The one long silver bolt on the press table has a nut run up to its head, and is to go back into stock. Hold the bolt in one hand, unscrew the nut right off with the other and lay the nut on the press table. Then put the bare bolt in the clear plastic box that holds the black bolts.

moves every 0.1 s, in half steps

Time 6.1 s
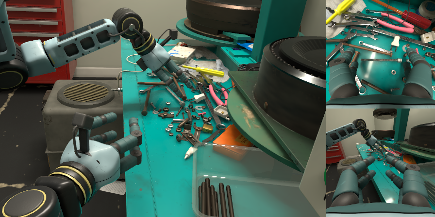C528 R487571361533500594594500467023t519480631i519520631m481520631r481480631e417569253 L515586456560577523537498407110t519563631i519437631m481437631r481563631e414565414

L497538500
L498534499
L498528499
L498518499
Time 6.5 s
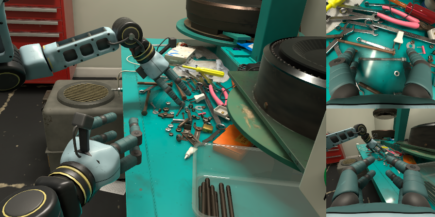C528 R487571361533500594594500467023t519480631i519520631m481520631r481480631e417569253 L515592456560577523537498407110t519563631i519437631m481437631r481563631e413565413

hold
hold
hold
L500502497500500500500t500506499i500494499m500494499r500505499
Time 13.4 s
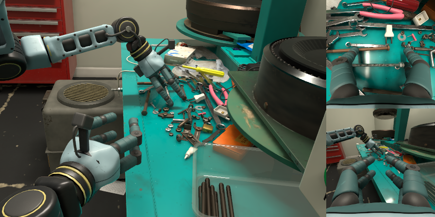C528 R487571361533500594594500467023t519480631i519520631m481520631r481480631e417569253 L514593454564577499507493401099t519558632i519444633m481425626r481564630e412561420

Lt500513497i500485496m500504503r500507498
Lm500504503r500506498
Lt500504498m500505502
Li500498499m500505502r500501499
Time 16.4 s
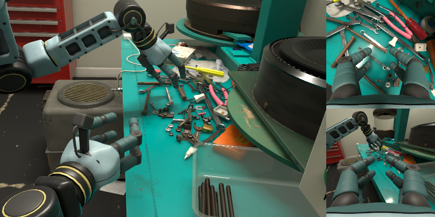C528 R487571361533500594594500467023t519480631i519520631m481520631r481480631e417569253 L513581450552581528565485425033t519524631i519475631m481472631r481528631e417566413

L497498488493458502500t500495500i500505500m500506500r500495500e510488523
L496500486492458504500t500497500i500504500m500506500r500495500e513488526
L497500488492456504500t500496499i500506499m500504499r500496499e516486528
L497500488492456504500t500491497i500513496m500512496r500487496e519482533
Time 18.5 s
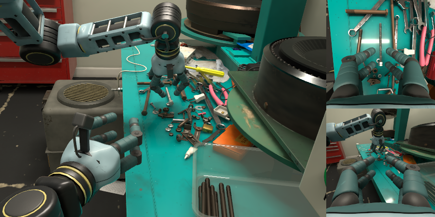C528 R487571361533500594594500467023t519480631i519520631m481520631r481480631e417569253 L511586444510590543599485508021t519519631i519481631m481481631r481518631e431555430

L507506495498500524500e543480514
L511510493498500534500e562472516
L511512493497502539500e568470514
L511512493497502539500e569470506
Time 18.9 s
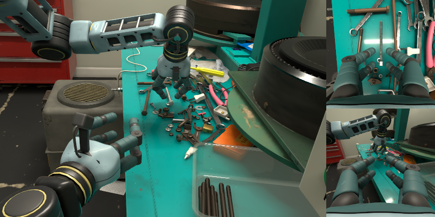C528 R487571361533500594594500467023t519480631i519520631m481520631r481480631e417569253 L512588444496591542600500508021t519519631i519481631m481481631r481518631e439551432

L509512495496502537500e566472501
L507516495498500529500e548478500
L502518497e530486501
L501520498499500507500e513490503
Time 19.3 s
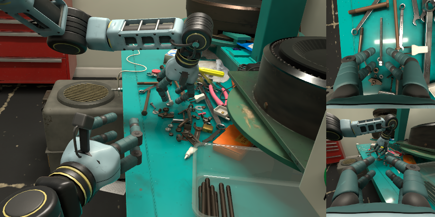C528 R487571361533500594594500467023t519480631i519520631m481520631r481480631e417569253 L513591443481589541598518508021t519519631i519481631m481481631r481518631e448548432

L498518499e503492505
L498512499
hold
hold
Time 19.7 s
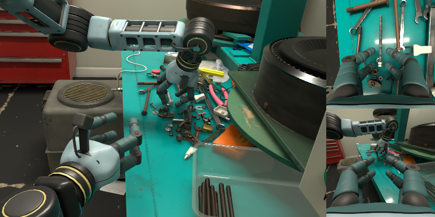C528 R487571361533500594594500467023t519480631i519520631m481520631r481480631e417569253 L513593443480589541598519507021t519519631i519481631m481481631r481518631e449546433

Lr500502501
hold
L497504498r500503501
Lt500495500i500505500m500505500r500497501
hold
Lt500494500i500505500m500505500r500497501e501494506
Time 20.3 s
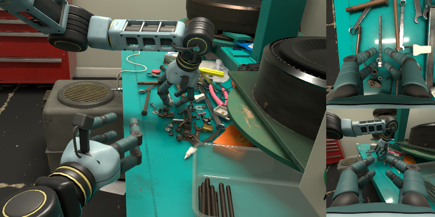C528 R487571361533500594594500467023t519480631i519520631m481520631r481480631e417569253 L513593443481589541598518507014t519515631i519485631m481485631r481515631e449546433

Lt500494500i500505500m500505500r500496501
Lt500495500i500505500m500505500r500496501
Lt500494500i500505500m500500499r500501500
Lt500494500i500505500m500500499
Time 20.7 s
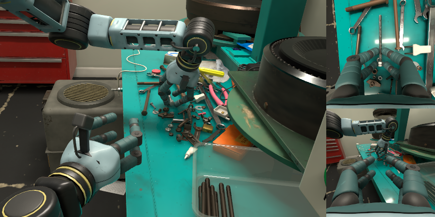C528 R487571361533500594594500467023t519480631i519520631m481520631r481480631e417569253 L513593443480589541598518507002t519508631i519490631m481486632r481514631e449545433

Li500505500
Lt500499499i500501499m500502499r500499500
Lt500493496i500512494m500514495r500488496
Lt500483489i500526483m500528485r500473486
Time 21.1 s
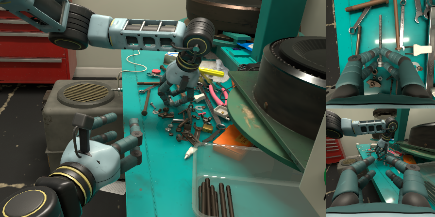C528 R487571361533500594594500467023t519480631i519520631m481520631r481480631e417569253 L513593443480589541598518507000t519505630i519493630m481488631r481512630e449545433

Lt500480487i500530479m500532481r500469482
Lt500487492i500521487m500523488r500478489
Lt500494497i500511494m500514494r500488495
Lt500501500i500501499m500504499r500498500
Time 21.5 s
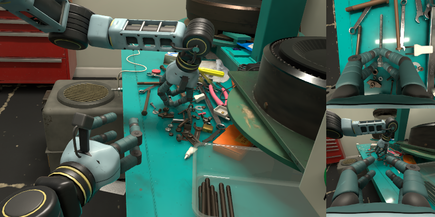C528 R487571361533500594594500467023t519480631i519520631m481520631r481480631e417569253 L513593443480589541598519507000t519504629i519494630m481488631r481511629e449546433

L498494496t500501500i500500499r500498500
L498488496t500501500r500498500e502488507
L498480499e501482511
L498474499e502478514
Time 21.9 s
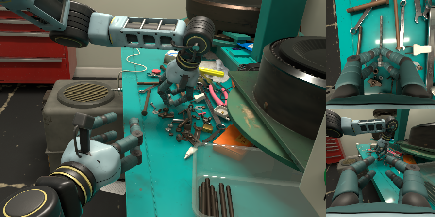C528 R487571361533500594594500467023t519480631i519520631m481520631r481480631e417569253 L513592443480589541598519507000t519507630i519492630m481487631r481513631e449544434

L498478499t500489494i500517491m500521490r500480491
Lt500478486i500531477m500535476r500466477
Lt500476483i500534472m500539471r500462472
L498496499t500483489i500526481m500532479r500469480
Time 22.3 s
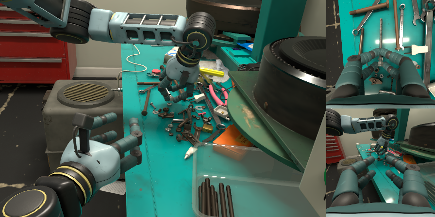C528 R487571361533500594594500467023t519480631i519520631m481520631r481480631e417569253 L513590443480589541598519507000t519504628i519495628m481489630r481511630e449542435

Lt500489494i500518489m500524487r500478488
Lt500496498i500509495m500515493r500486494
Lt500502501i500499500m500505498r500496499
Lt500504501i500496501m500503499r500498499
hold
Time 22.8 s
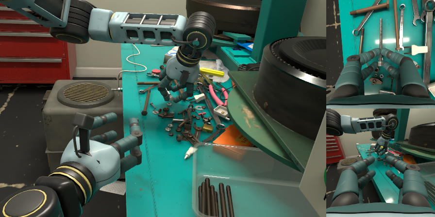C528 R487571361533500594594500467023t519480631i519520631m481520631r481480631e417569253 L513590443480589541598519507000t519507629i519492629m481488631r481513631e449542435

Li500498500
Lt500490495i500514492m500519491r500482491
Lt500479487i500530479m500534478r500467479
Lt500474482i500536470m500541468r500459469
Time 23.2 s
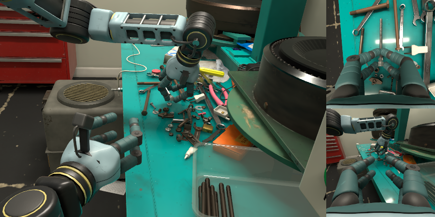C528 R487571361533500594594500467023t519480631i519520631m481520631r481480631e417569253 L513590443480589541598519507000t519506628i519494627m481489630r481512630e449542435

Lt500480487i500529478m500535475r500464476
Lt500487492i500521486m500528482r500472483
Lt500493496i500512492m500520489r500480490
Lt500499500i500503498m500511495r500489496
Lt500505502i500495502m500503499r500498499
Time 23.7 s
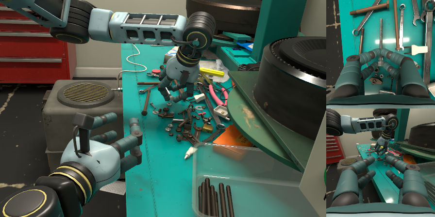C528 R487571361533500594594500467023t519480631i519520631m481520631r481480631e417569253 L513590443480589541598519507000t519506628i519494627m481489630r481512630e449542435

Li500495502m500503499
Li500496502r500497499
Lt500491496i500513494m500518492r500481492
Lt500479488i500529480m500533479r500466479
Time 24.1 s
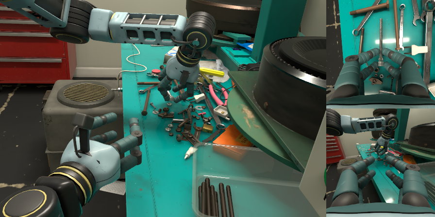C528 R487571361533500594594500467023t519480631i519520631m481520631r481480631e417569253 L513590443480589541598519507003t519510629i519490629m481488631r481513630e449542435

Lt500473482i500536470m500541468r500459469
Lt500480488i500528479m500536475r500465476
Lt500487493i500520487m500529483r500472484
Lt500493496i500512493m500520489r500480490
Lt500499500i500503499m500511495r500489496
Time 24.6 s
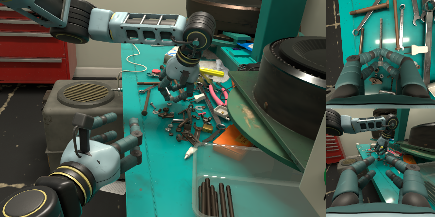C528 R487571361533500594594500467023t519480631i519520631m481520631r481480631e417569253 L513590443480589541598519507000t519505627i519495627m481489631r481512630e449542435

Lt500505502i500494502m500503498r500498499
Li500494502m500503499
hold
Lt500493497i500509495m500515493r500485493
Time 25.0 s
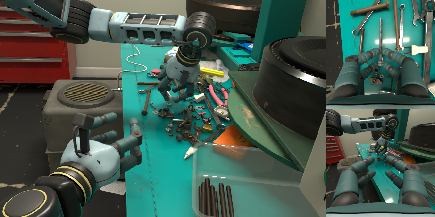C528 R487571361533500594594500467023t519480631i519520631m481520631r481480631e417569253 L513590443480589541598519507004t519510629i519490628m481487631r481513631e449542435

Lt500480489i500527483m500531481r500469482
Lt500473482i500537471m500541468r500459469
Lt500479487i500529478m500537473r500463474
Lt500486492i500521486m500530482r500471482
Lt500492496i500513493m500522489r500479489
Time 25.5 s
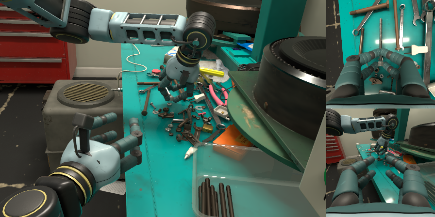C528 R487571361533500594594500467023t519480631i519520631m481520631r481480631e417569253 L513590443480589541598519507000t519505627i519496626m481489630r481511630e449542435

Lt500498499i500504498m500513494r500488494
Lt500504502i500495503m500504499r500497499
Lt500504502i500494503m500503499r500498499
hold
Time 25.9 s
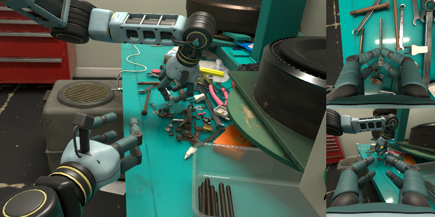C528 R487571361533500594594500467023t519480631i519520631m481520631r481480631e417569253 L513590443480589541598519507000t519508629i519493627m481488631r481513630e449542435

Lt500493497i500509495m500515493r500485493
Lt500481489i500527482m500531481r500469482
Lt500473482i500537470m500541468r500459469
Lt500479486i500529477m500537473r500463474
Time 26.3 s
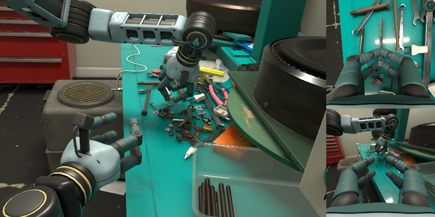C528 R487571361533500594594500467023t519480631i519520631m481520631r481480631e417569253 L513590443480589541598519507000t519505627i519496626m481489630r481512630e449542435

Lt500486491i500521485m500530481r500470482
Lt500492496i500513492m500522488r500478489
Lt500498499i500504498m500513494r500487495
Lt500504502i500494502m500503498r500497499
Lt500505502i500494502m500503499r500497499
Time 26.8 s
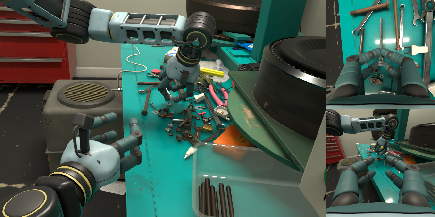C528 R487571361533500594594500467023t519480631i519520631m481520631r481480631e417569253 L513590443480589541598519507000t519507628i519494627m481488630r481513631e449542435

Li500495502
Lt500494497i500509496m500515493r500485493
Lt500480490i500527484m500531482r500469482
Lt500472482i500537470m500541468r500459468
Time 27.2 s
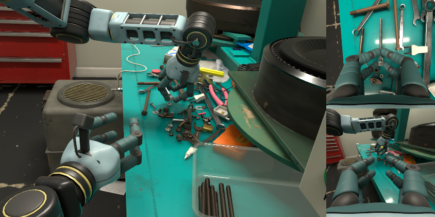C528 R487571361533500594594500467023t519480631i519520631m481520631r481480631e417569253 L513590443480589541598519507000t519506628i519495626m481489630r481512630e449542435

Lt500479487i500529478m500537474r500463474
Lt500486492i500521486m500530482r500470482
Lt500492496i500513493m500522489r500478489
Lt500498499i500504498m500513494r500487494
Lt500504502i500495502m500503499r500497499
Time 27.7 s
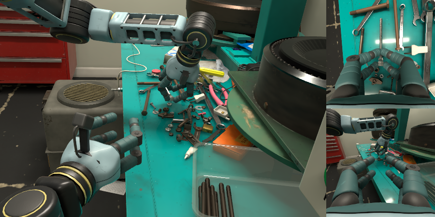C528 R487571361533500594594500467023t519480631i519520631m481520631r481480631e417569253 L513590443480589541598519507000t519506628i519494627m481489630r481512630e449542435

Lt500505502i500494502m500503499r500497499
Li500495502
Lt500496498i500505498m500511495r500489495
Lt500482491i500524486m500528484r500472485
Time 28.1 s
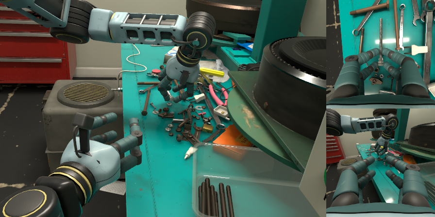C528 R487571361533500594594500467023t519480631i519520631m481520631r481480631e417569253 L513590443480589541598519507003t519509629i519491628m481488631r481513630e449542435

Lt500473482i500536471m500540469r500460470
Lt500478486i500531476m500538472r500462473
Lt500485491i500523484m500531480r500469481
Lt500491495i500515491m500523487r500477487
Lt500497499i500506497m500515494r500485494
Lt500503502i500496502m500505498r500495498
Lt500505502i500494503m500503499r500497499
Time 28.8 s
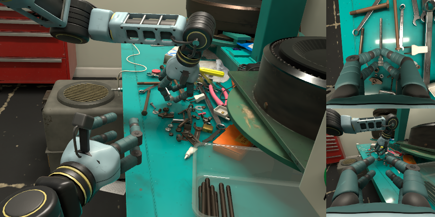C528 R487571361533500594594500467023t519480631i519520631m481520631r481480631e417569253 L513590443480589541598519507000t519507628i519494627m481488631r481512630e449542435

Lr500497499
Lt500498499i500503498m500509496r500491496
Lt500484492i500522487m500526486r500474486
Lt500473483i500535472m500539471r500461471
